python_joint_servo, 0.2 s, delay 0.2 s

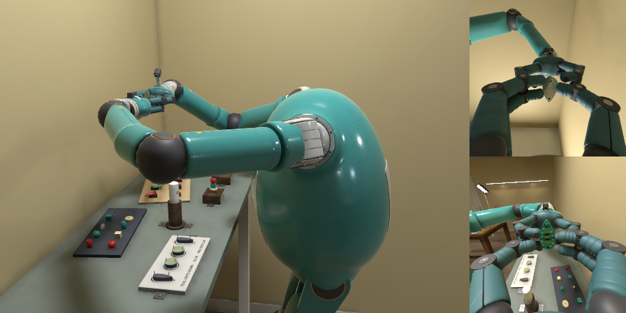R joints 60 44 -23 100 -53 51 -135, 460 1 357, -1 100 0, 100 1 1, 30, tips 0 -25 129, 12 22 130, -12 22 131. L joints 83 66 -63 102 -4 36 9, 457 -2 358, 0 -100 -3, 100 0 1, 15, tips 0 20 130, 12 -11 131, -12 -13 131. Torso joints 487. Base. Camera -1 1184 577, 16 -94 -30, -99 -17 -1
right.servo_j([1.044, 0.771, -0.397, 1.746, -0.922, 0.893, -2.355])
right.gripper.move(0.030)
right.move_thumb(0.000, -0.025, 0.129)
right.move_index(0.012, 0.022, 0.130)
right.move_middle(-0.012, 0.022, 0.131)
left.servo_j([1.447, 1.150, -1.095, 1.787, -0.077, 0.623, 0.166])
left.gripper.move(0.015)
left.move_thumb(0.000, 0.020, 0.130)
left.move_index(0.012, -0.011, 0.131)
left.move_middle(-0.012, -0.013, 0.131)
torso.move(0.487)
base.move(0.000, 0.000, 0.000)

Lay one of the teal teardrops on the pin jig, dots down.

right.servo_j([1.027, 0.791, -0.375, 1.746, -0.904, 0.919, -2.364])
right.move_thumb(0.000, -0.024, 0.130)
right.move_index(0.012, 0.024, 0.130)
right.move_middle(-0.012, 0.023, 0.131)
left.servo_j([1.438, 1.176, -1.090, 1.789, -0.078, 0.648, 0.164])
left.gripper.move(0.000)
left.move_thumb(0.000, 0.018, 0.128)
left.move_index(0.012, -0.008, 0.129)
left.move_middle(-0.012, -0.011, 0.130)
